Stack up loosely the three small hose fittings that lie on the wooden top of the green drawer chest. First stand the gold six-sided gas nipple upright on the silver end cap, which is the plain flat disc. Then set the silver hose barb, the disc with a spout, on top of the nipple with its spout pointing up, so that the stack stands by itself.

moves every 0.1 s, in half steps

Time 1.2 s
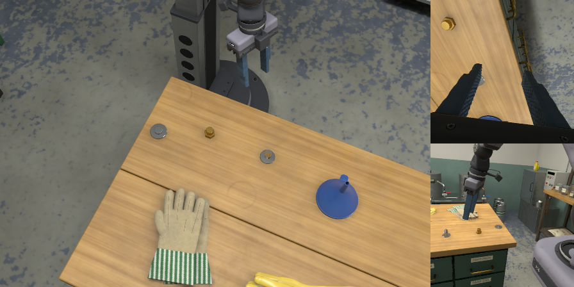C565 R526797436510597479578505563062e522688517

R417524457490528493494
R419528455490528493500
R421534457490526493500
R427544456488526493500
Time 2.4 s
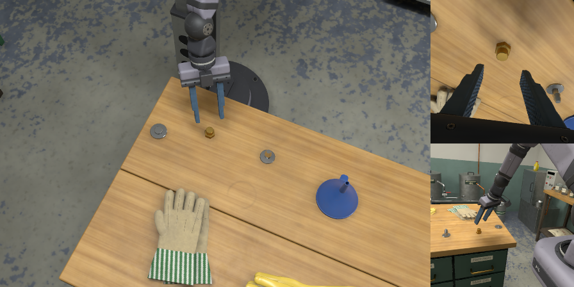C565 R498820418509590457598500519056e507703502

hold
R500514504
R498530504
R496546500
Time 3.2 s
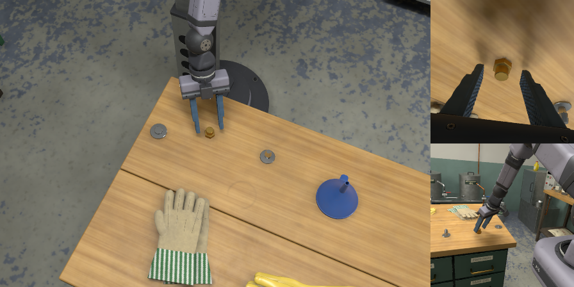C565 R498833417508590457598500519056e505711496

R502512492
R502506496
hold
hold
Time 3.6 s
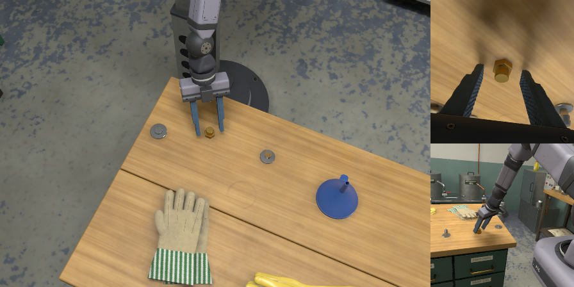C565 R498835416508590457598500519056e505713495

R500500500500500500460
R500500500500500500460
R500500500500500500460
R500500500500500500489
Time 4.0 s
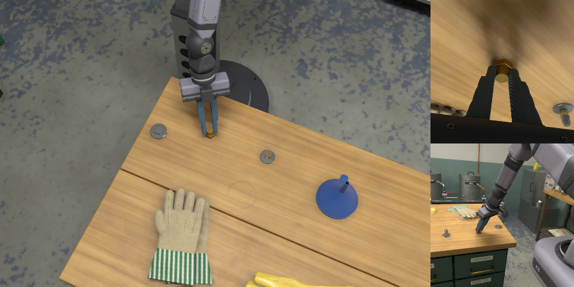C565 R498835416508590457598500519021e505713495

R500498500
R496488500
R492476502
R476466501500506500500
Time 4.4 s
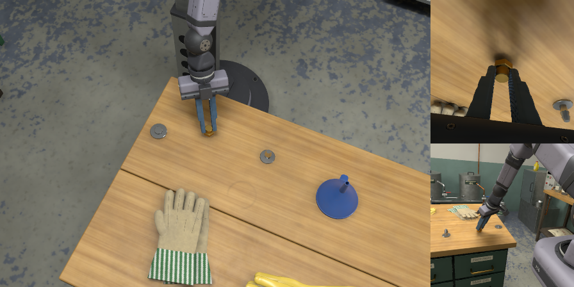C565 R497831416508590457598500519021e505711496

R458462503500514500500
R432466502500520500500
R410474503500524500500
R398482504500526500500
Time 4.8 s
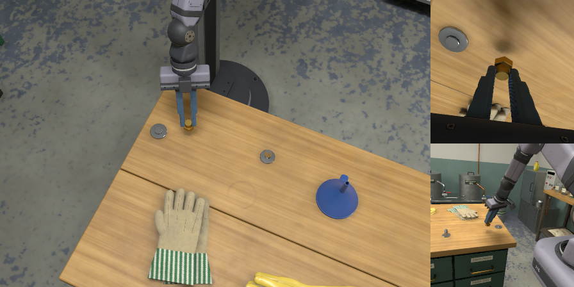C565 R481824417502590456600500503014e501708499

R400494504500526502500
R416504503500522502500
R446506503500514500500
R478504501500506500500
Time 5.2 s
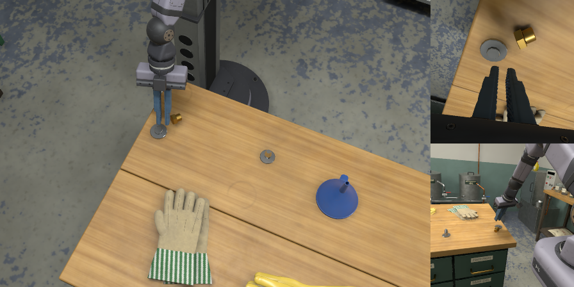C565 R465824418496590456599499489012e494710500

hold
hold
R506490494498502500540
R511480487496504498540
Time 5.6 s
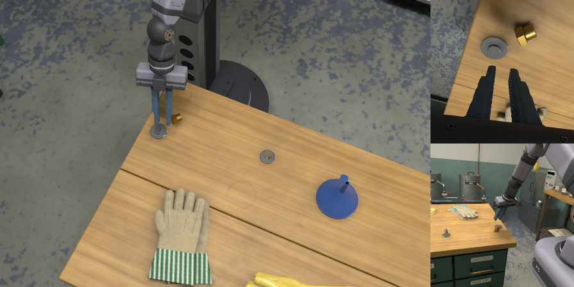C565 R466823417495589455599499488036e495710500

R523478477492508498535
R534482464486514497500
R545488455482522497500
R549492453480526497500
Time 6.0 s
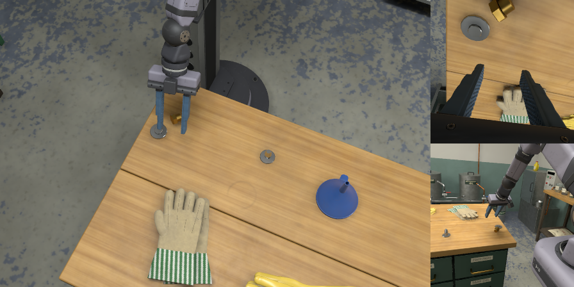C565 R474820408490584447597495475056e500708500

R548496459480528497500
R542502469480530497500
R535506480482532499500
R528510492486532501500
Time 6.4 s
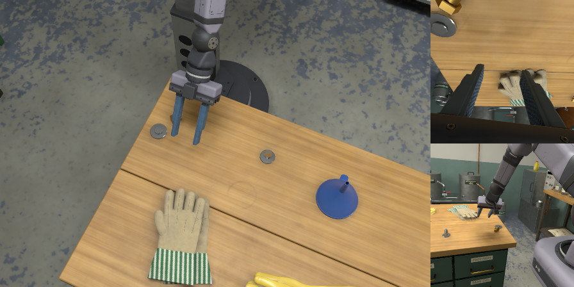C565 R482820403477576439588489454056e508709496

R522514507488532503500
R517516517490534505500
R510518529493534508500
R504518540493534510500
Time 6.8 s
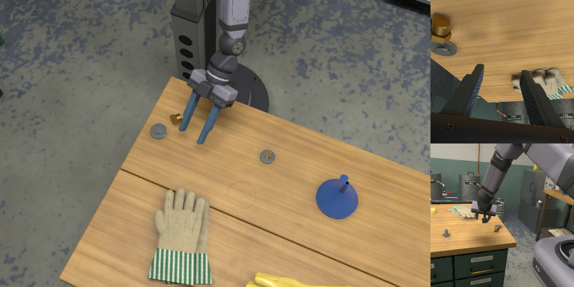C565 R485823406461571441576489436056e517711493

R501518550495534512500
R496516558497532514500
R492516567497530516500
R490516571499530518500
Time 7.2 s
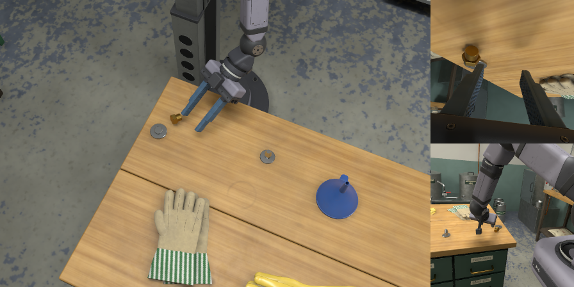C565 R484827421438563453557495418056e525715491

R490514561499526518500
R489514551501520514500
R490516533501514510500
R491516519500508506500
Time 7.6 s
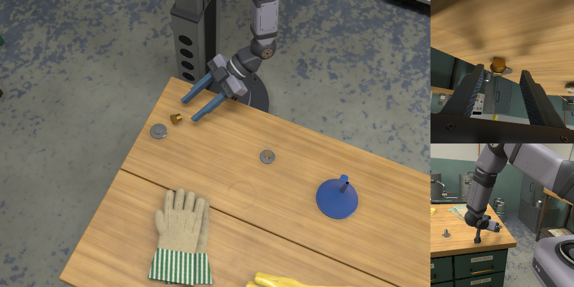C565 R483830430427556461547499411056e531720489

R494510506
R498504502
hold
hold
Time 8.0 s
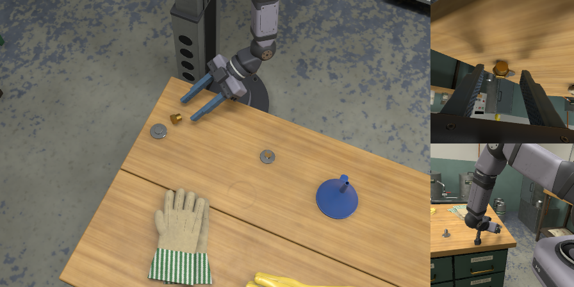C565 R482831431426556462545500411056e531722488

R492504496
R484510493
R479514489
R479514487500498498500
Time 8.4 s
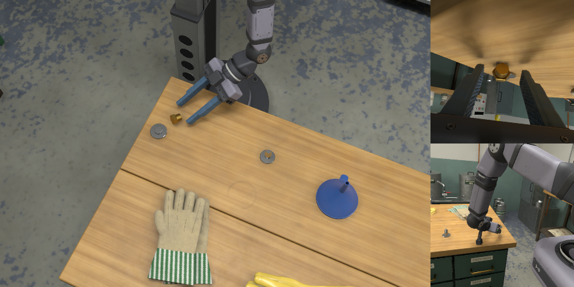C565 R478834430426556462545500411056e529723487

R481514491
R486512493
R490508495502500500500
R494504496
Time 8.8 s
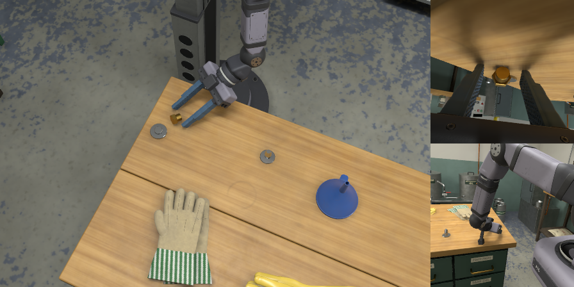C565 R475836428427557463546500411056e526726486

hold
hold
R500500500
hold
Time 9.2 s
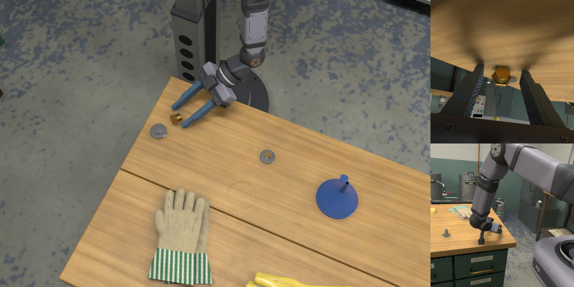C565 R475836428427557463546501411056e526726486

R500500500500500500460
R500500500500500500460
R500500500500500500471
hold
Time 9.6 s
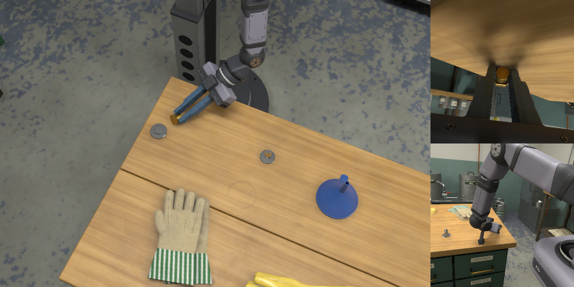C565 R475836428427557463546501411021e526726486

R500498500
R500488498
R500474498498502498500
R498462498494504492500
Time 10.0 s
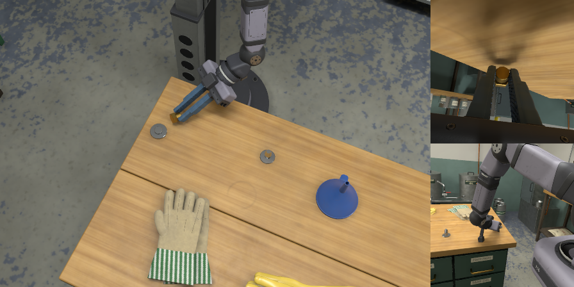C565 R475832428427557462545499411021e526723487

R494458498491508487500
R494464498489514479500
R494476500486516473500
R496486500484516471500
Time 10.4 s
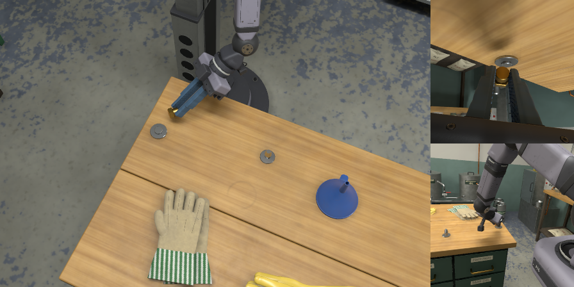C565 R474825428434566463534483408021e522714492

R496492502484518473500
R498496502484518473500
R500498502484518471500
R500500500484518471500
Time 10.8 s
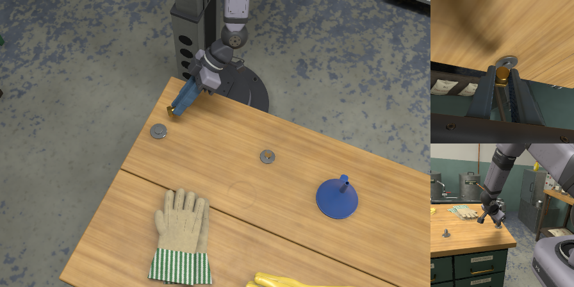C565 R474825428444574463515466407021e518708496

R500500500484518473500
R502500500484518473500
R504502500486518471500
R502502498486518471500
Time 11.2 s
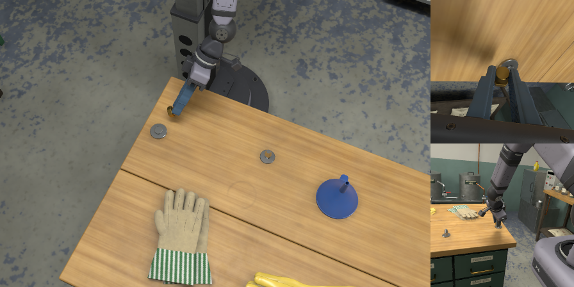C565 R474825428456581461493454411021e513705498

R504500498486518473500
R504500498486520473500
R504500498486520473500
R504498498486520473500
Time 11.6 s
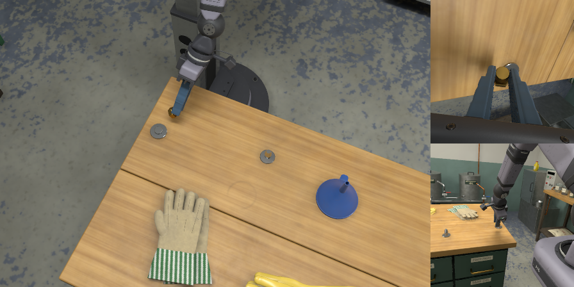C565 R475825428467585458470448420021e509703501

R504498500486520471500
R506498498486518471500
R504496496488518473500
R504496498491516479500
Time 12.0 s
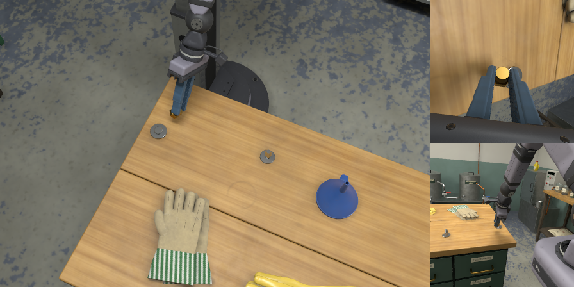C565 R476825427478586454448450431021e506702503

R504496498493512482500
R502498498495510484500
R502496496493512482500
R502494496491516479500
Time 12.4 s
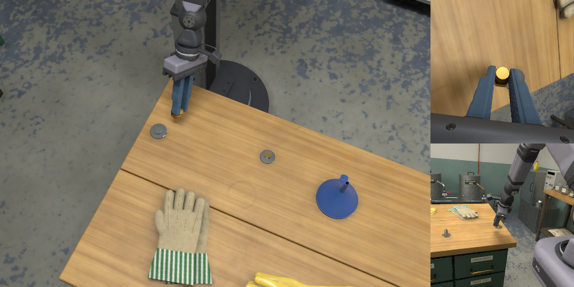C565 R477824426485586451435455439021e503702504

R502492496488518475500
R504494496488520471500
R502492494490520471500
R502492494490518471500
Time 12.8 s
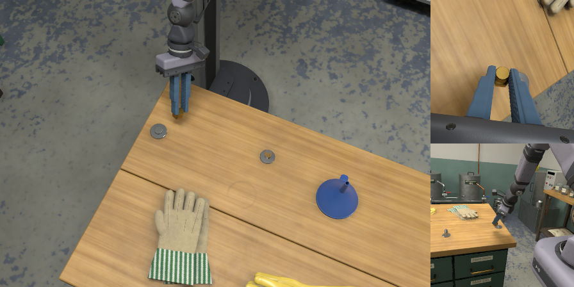C565 R477822425496584446418466453021e500702506

R500492496490518471500
R498494496490520471500
R498494494492518470500
R496496492492518470500
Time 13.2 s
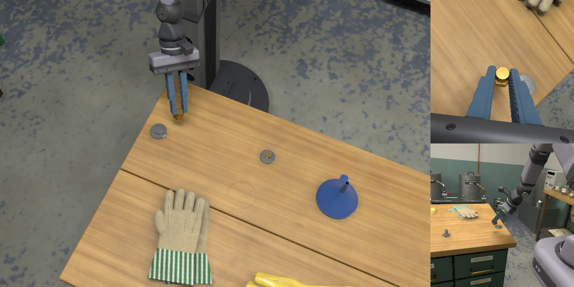C565 R477821424507580440407484468021e495703507

R492500493490518471500
R490508495490516475500
R488514495495512482500
R490518497497506490500
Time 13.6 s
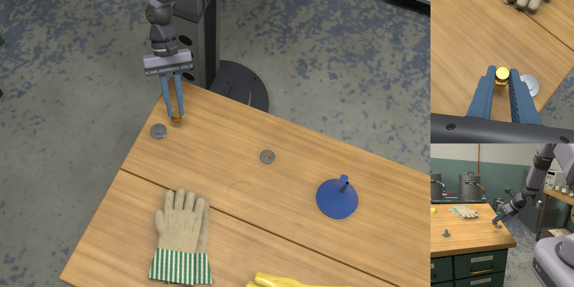C565 R475823423513575435402499479021e490707506

R492518498498504496500
R496510498
hold
hold
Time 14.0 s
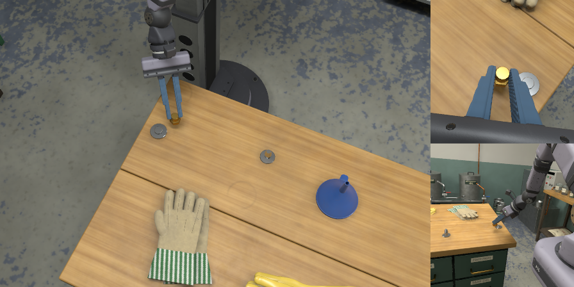C565 R474825423513574434402499480021e488709505

R490502497
R475504491
R463506488
R455508485
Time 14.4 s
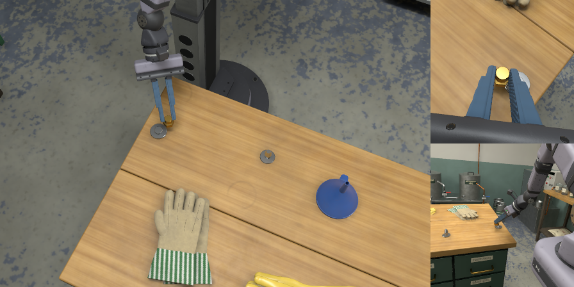C565 R468826421513574434402499480021e486711504

R459514484
R465516486
R479516491
R490516497
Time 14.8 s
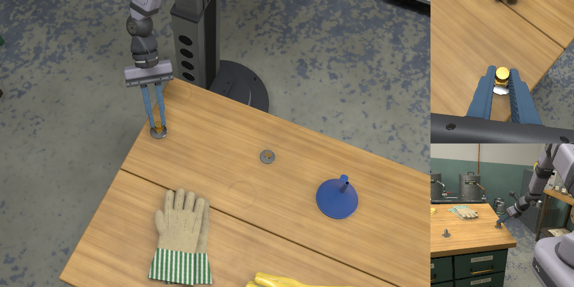C565 R462830418513574434402499480021e482717503

R496512498
R500506500
hold
hold
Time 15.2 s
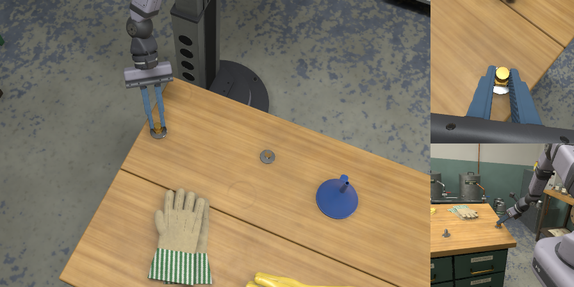C565 R461831418513574434402499480021e481719503

R500504500502500498536
hold
R500502500500500500500
hold
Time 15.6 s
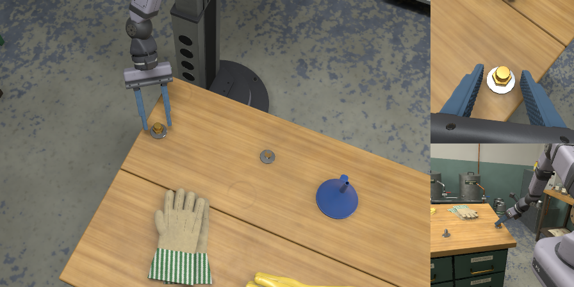C565 R461832418513574434402500480057e481719503

R502492502
R504482502
R516474499
R534470496
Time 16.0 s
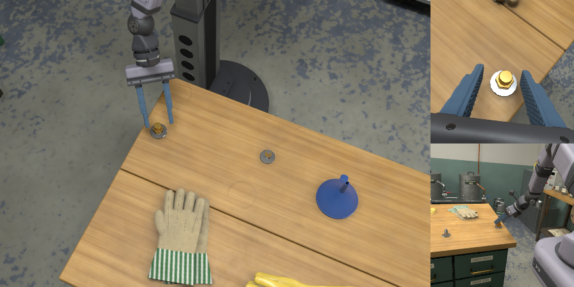C565 R464827418513574434402500481057e483716503

R558470492502498500500
R579476487506498502500
R591482482508498502500
R595490482510496501500
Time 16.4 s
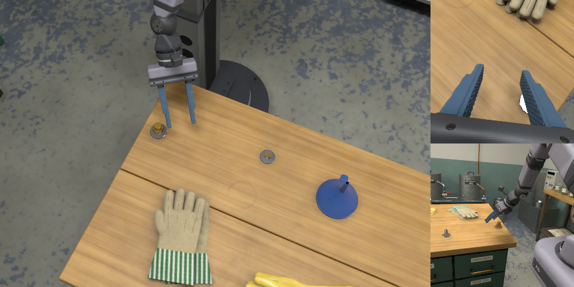C565 R481822415513577437402500479057e493709502

R595496482510496503500
R597500482510496503500
R597504482512496501500
R593506480512496501500
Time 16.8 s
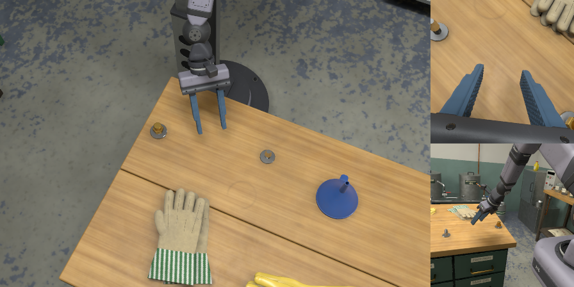C565 R502823410513582445403500476057e505707499

R595508480510496501500
R595510480510498501500
R593512480512498503500
R593514480512496503500
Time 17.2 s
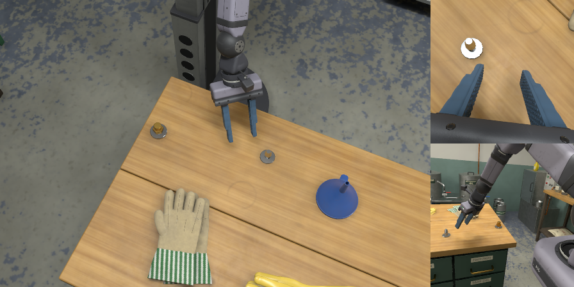C565 R521825406513586451403500474057e516709495

R585516481510498501500
R567516484508498502500
R547514489506498500500
R530512492504500500500
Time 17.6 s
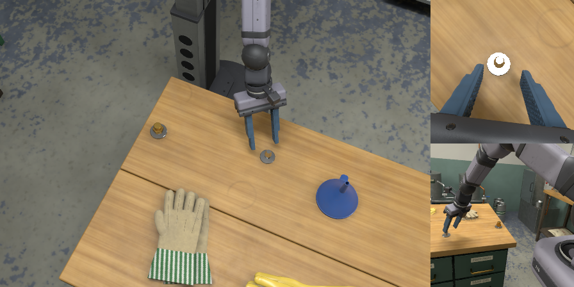C565 R537828402513590457404500472057e525715491

R516510495
hold
hold
hold
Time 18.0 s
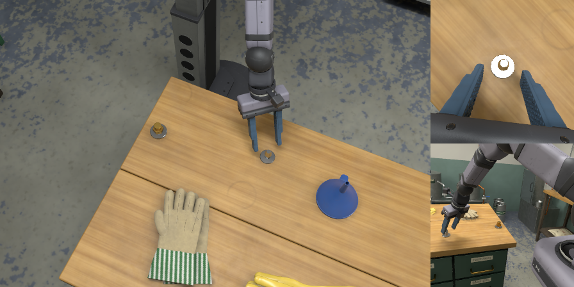C565 R538829402513590458404500472057e526716490

hold
R501508490
R503518484
R505524484
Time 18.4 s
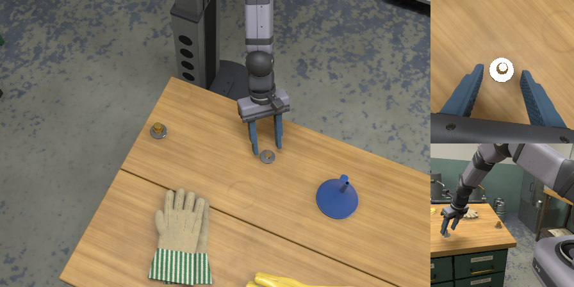C565 R539832400513590458404500472057e526719489

R505522486
R503518490
R502512494
hold
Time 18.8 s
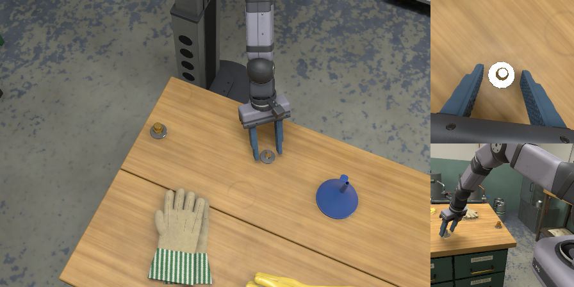C565 R539835398513590458404500472057e526723487

hold
hold
R500500500500500500460
R500500500500500500460
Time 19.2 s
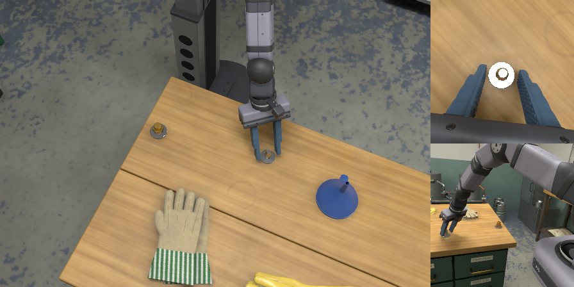C565 R539835398513590458404500472033e526723487

R500500500500500500464
hold
hold
hold
